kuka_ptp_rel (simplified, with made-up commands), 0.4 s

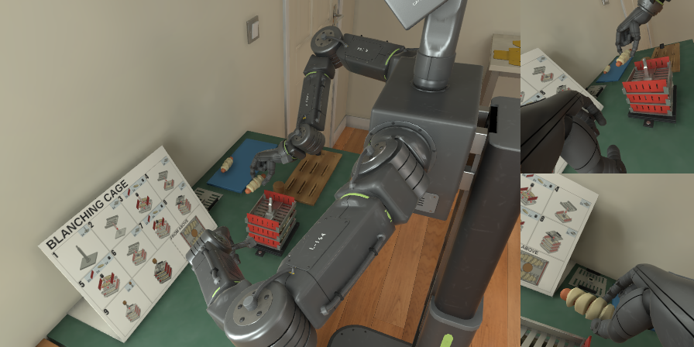R joints 94 29 -130 127 15 -74 141, 460 -58 151, 22 26 -94, 97 -19 18, 14, tips 13 22 104, 13 58 105, 5 38 53, -9 35 47, -18 35 43. L joints 48 76 -78 116 106 -28 -24, 399 204 133, -15 -34 -93, -70 70 -14, 18, tips 14 -18 90, 14 -61 91, 5 -36 62, -8 -34 56, -18 -33 50. Torso joints 849. Base. Camera 15 759 855, 38 -71 -59, -90 -44 -5

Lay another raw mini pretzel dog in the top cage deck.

R: PTP_REL {A1 -2.30, A2 -2.57, A3 -0.48, A4 -0.51, A5 -3.10, A6 1.15, A7 -0.74}
R: GRIP(0.0)
L: PTP_REL {A1 0.02, A2 -0.01, A3 -0.03, A4 0.04, A5 -0.11, A6 0.02, A7 0.11}
L: GRIP(18.3)
